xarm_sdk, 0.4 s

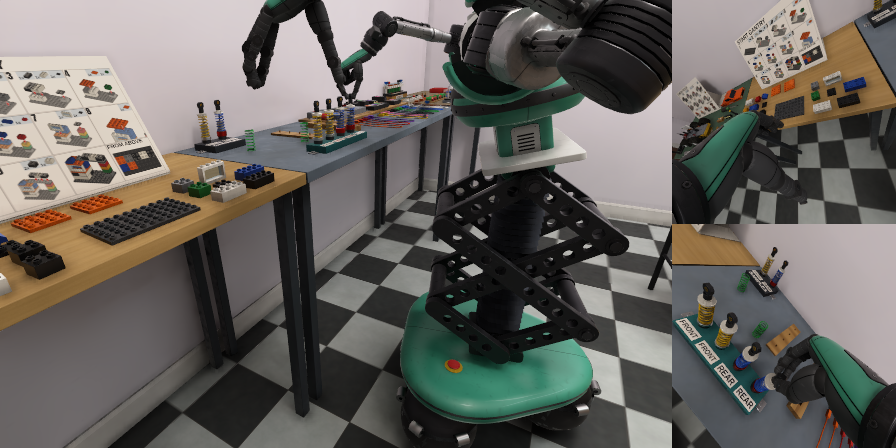R 470 -235 938, 0 0 -100, 99 10 0, 4, tips 15 37 124, 24 56 125, 6 55 125, -10 43 56, -22 42 51. L 361 431 1021, -1 -1 -100, -98 -19 1, 96, tips 15 12 123, 21 -106 124, 4 -106 125, -13 -107 122, -28 -104 102. Base. Camera 139 951 1042, 29 -87 -41, -95 -30 -3
right.set_servo_cartesian([470.0, -234.7, 937.5, 180.0, -0.2, 95.9])
right.set_gripper_position(31)
right.move_thumb(15.1, 36.9, 124.1)
right.move_index(23.5, 55.8, 125.0)
right.move_middle(6.5, 54.9, 125.3)
right.move_ring(-9.7, 43.1, 56.0)
right.move_little(-21.9, 41.9, 50.6)
left.set_servo_cartesian([361.1, 431.2, 1021.1, 179.2, -0.4, -78.8])
left.set_gripper_position(850)
left.move_thumb(15.1, 12.0, 123.1)
left.move_index(21.1, -105.7, 124.2)
left.move_middle(4.0, -106.2, 125.3)
left.move_ring(-12.5, -106.9, 121.6)
left.move_little(-28.1, -104.4, 102.2)
base.move(0.0, 0.0, 0.0)

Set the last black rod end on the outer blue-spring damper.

right.set_servo_cartesian([471.9, -234.8, 937.8, 180.0, -0.3, 43.2])
right.set_gripper_position(0)
right.move_thumb(15.1, 41.9, 122.1)
right.move_index(23.5, 53.8, 124.0)
right.move_middle(6.5, 52.9, 124.3)
right.move_ring(-9.9, 42.5, 55.9)
right.move_little(-21.3, 41.5, 50.9)
left.set_servo_cartesian([361.6, 431.5, 1020.6, 179.2, -0.4, -78.8])
base.move(0.0, 0.1, 0.0)
